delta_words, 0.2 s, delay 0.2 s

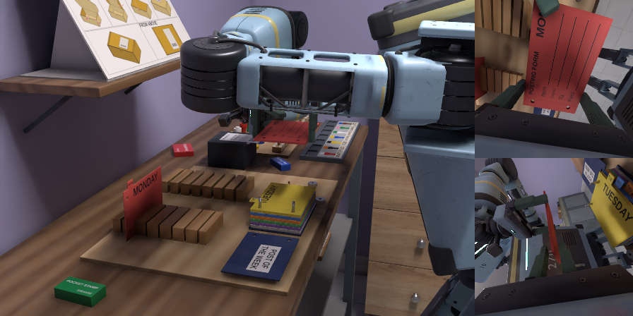R 94 308 1213, 39 -1 -92, 0 100 -1, 22. L 93 302 1089, 0 100 0, 95 -1 -30, 104. Base. Camera 1357, 0 31 95, 100 0 0

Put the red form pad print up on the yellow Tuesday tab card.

R right 4 away 47 tipaway 4 ccw 2 tipleft 4 L left 1 down 34 away 1 tipaway 0 close 10
